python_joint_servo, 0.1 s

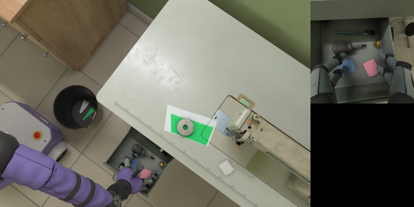R joints 69 74 -19 62 63 50 -25, 299 -636 696, 46 -9 -88, -7 -100 6, 74, tips 18 -45 147, 18 45 147, -18 44 147, -18 -47 147. Torso joints 500. Camera 410 -615 1742, 10 8 -99, 59 -81 0
arm.servo_j([1.207, 1.298, -0.338, 1.078, 1.101, 0.871, -0.428])
arm.gripper.move(0.074)
arm.move_thumb(0.018, -0.045, 0.147)
arm.move_index(0.018, 0.045, 0.147)
arm.move_middle(-0.018, 0.044, 0.147)
arm.move_ring(-0.018, -0.047, 0.147)
torso.move(0.500)

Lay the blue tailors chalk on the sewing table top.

arm.servo_j([1.201, 1.285, -0.342, 1.080, 1.080, 0.892, -0.439])
arm.gripper.move(0.054)
arm.move_thumb(0.018, -0.034, 0.146)
arm.move_index(0.018, 0.030, 0.146)
arm.move_middle(-0.018, 0.030, 0.146)
arm.move_ring(-0.018, -0.033, 0.146)
